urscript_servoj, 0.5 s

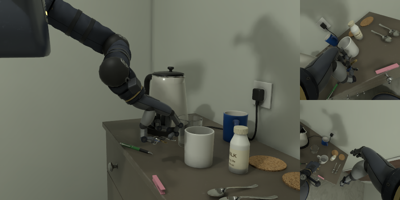R joints 6 135 32 129 -63 61 -124, 384 -215 1461, 0 0 -100, 100 0 0, 96, tips 15 -12 123, 21 106 124, 4 106 125, -13 107 122, -28 104 102. L joints 61 1 -106 103 18 -94 110, 394 -110 1022, 7 -4 -100, -100 1 -7, 24, tips 16 -19 107, 17 -73 108, 6 -44 64, -10 -42 58, -22 -41 52. Torso joints 925. Camera 107 -774 1277, 35 92 -19, 93 -35 0
servoj([0.1048, 2.3588, 0.5506, 2.2513, -1.1035, 1.0714, -2.1580]) # right
rq_move(0) # right
set_thumb([0.015, -0.012, 0.123]) # right
set_index([0.021, 0.106, 0.124]) # right
set_middle([0.004, 0.106, 0.125]) # right
set_ring([-0.013, 0.107, 0.122]) # right
set_little([-0.028, 0.104, 0.102]) # right
servoj([1.0623, 0.0148, -1.8498, 1.7935, 0.3152, -1.6383, 1.9233]) # left
rq_move(191) # left
set_thumb([0.016, -0.019, 0.107]) # left
set_index([0.017, -0.073, 0.108]) # left
set_middle([0.006, -0.044, 0.064]) # left
set_ring([-0.010, -0.042, 0.058]) # left
set_little([-0.022, -0.041, 0.052]) # left
set_torso([0.925])

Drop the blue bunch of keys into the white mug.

servoj([0.1043, 2.3567, 0.5482, 2.2523, -1.1059, 1.0704, -2.1583]) # right
servoj([1.0857, 0.2181, -1.6954, 1.9425, 0.2798, -1.3887, 1.9830]) # left
rq_move(231) # left
set_thumb([0.016, -0.023, 0.105]) # left
set_index([0.017, -0.068, 0.106]) # left
set_middle([0.006, -0.045, 0.064]) # left
set_ring([-0.010, -0.042, 0.057]) # left
set_little([-0.021, -0.040, 0.052]) # left
